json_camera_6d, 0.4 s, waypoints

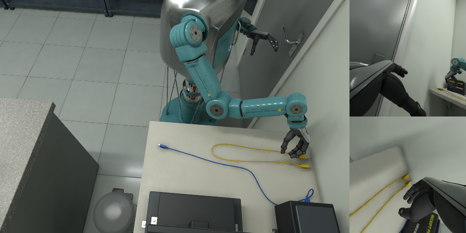R 457 144 913, -36 83 43, 93 31 19, 24, tips 15 27 124, 21 66 125, 4 66 125. L 470 -348 1197, -4 98 -21, -85 8 52, 96, tips 15 12 123, 21 -106 124, 4 -106 125. Base. Camera 936, 3 -49 -87
{"right": {"position": [0.457, 0.144, 0.913], "rotation": [-0.025, -0.469, 0.883, 0.933, 0.306, 0.189], "gripper": 0.024, "thumb": [0.015, 0.027, 0.124], "index": [0.021, 0.066, 0.125], "middle": [0.004, 0.066, 0.125]}, "left": {"position": [0.470, -0.348, 1.197], "rotation": [-0.524, -0.196, -0.828, -0.851, 0.077, 0.520], "gripper": 0.096, "thumb": [0.015, 0.012, 0.123], "index": [0.021, -0.106, 0.124], "middle": [0.004, -0.106, 0.125]}, "base": [0.000, 0.000, 0.000]}

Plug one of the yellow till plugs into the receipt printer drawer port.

{"right": {"position": [0.474, 0.145, 0.916], "rotation": [0.409, -0.494, 0.767, 0.858, 0.495, -0.139], "gripper": 0.024, "thumb": [0.015, 0.027, 0.124], "index": [0.021, 0.066, 0.125], "middle": [0.004, 0.066, 0.125]}, "left": {"position": [0.470, -0.348, 1.197], "rotation": [-0.524, -0.197, -0.828, -0.851, 0.078, 0.520], "gripper": 0.096, "thumb": [0.015, 0.012, 0.123], "index": [0.021, -0.106, 0.124], "middle": [0.004, -0.106, 0.125]}, "base": [0.000, 0.000, 0.000]}
